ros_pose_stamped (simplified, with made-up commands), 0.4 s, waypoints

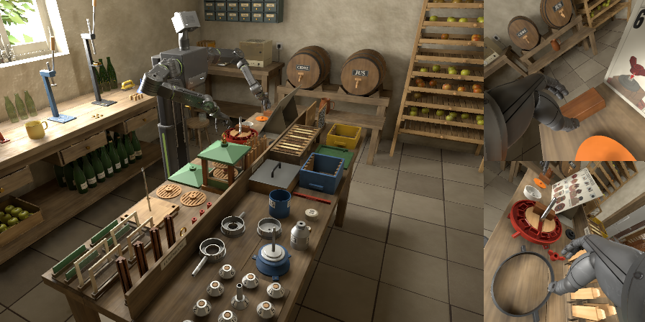R 428 -222 179, 0 0 -100, 47 88 0, 57, tips 13 4 105, 20 74 106, 5 74 105, -8 34 55, -18 33 50. L 389 519 58, 21 -1 -98, -3 -100 0, 48, tips 13 -9 105, 20 -69 106, 6 -70 105, -8 -33 55, -18 -33 50. Base. Camera 1314 -1721 907, -40 78 -47, 89 45 -2
right_pose: {position: {x: 0.4280, y: -0.2218, z: 0.1789}, orientation: {x: 0.242, y: 0.970, z: 0.000, w: 0.000}}
right_gripper: {position: 0.0573}
right_thumb: {thumb_x: 0.0127, thumb_y: 0.0043, thumb_z: 0.1045}
right_index: {index_x: 0.0197, index_y: 0.0744, index_z: 0.1058}
right_middle: {middle_x: 0.0054, middle_y: 0.0740, middle_z: 0.1052}
right_ring: {ring_x: -0.0079, ring_y: 0.0340, ring_z: 0.0551}
right_little: {little_x: -0.0182, little_y: 0.0328, little_z: 0.0498}
left_pose: {position: {x: 0.3892, y: 0.5192, z: 0.0576}, orientation: {x: 0.994, y: -0.016, z: 0.105, w: 0.002}}
left_gripper: {position: 0.0484}
left_thumb: {thumb_x: 0.0129, thumb_y: -0.0087, thumb_z: 0.1046}
left_index: {index_x: 0.0204, index_y: -0.0694, index_z: 0.1056}
left_middle: {middle_x: 0.0058, middle_y: -0.0701, middle_z: 0.1054}
left_ring: {ring_x: -0.0079, ring_y: -0.0334, ring_z: 0.0554}
left_little: {little_x: -0.0178, little_y: -0.0328, little_z: 0.0498}
base: {forward: 0.0000, left: 0.0000, turn_left: 0.000}

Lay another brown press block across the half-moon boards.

right_pose: {position: {x: 0.4281, y: -0.2219, z: 0.1789}, orientation: {x: 0.242, y: 0.970, z: 0.001, w: 0.000}}
right_gripper: {position: 0.0577}
right_thumb: {thumb_x: 0.0126, thumb_y: 0.0045, thumb_z: 0.1045}
right_index: {index_x: 0.0197, index_y: 0.0742, index_z: 0.1058}
right_middle: {middle_x: 0.0053, middle_y: 0.0737, middle_z: 0.1051}
right_ring: {ring_x: -0.0080, ring_y: 0.0341, ring_z: 0.0551}
right_little: {little_x: -0.0180, little_y: 0.0329, little_z: 0.0496}
left_pose: {position: {x: 0.3893, y: 0.5198, z: 0.0353}, orientation: {x: 0.994, y: -0.016, z: 0.105, w: 0.003}}
left_gripper: {position: 0.0384}
left_thumb: {thumb_x: 0.0129, thumb_y: -0.0137, thumb_z: 0.1046}
left_index: {index_x: 0.0194, index_y: -0.0644, index_z: 0.1056}
left_middle: {middle_x: 0.0058, middle_y: -0.0651, middle_z: 0.1054}
left_ring: {ring_x: -0.0079, ring_y: -0.0334, ring_z: 0.0555}
left_little: {little_x: -0.0175, little_y: -0.0329, little_z: 0.0490}
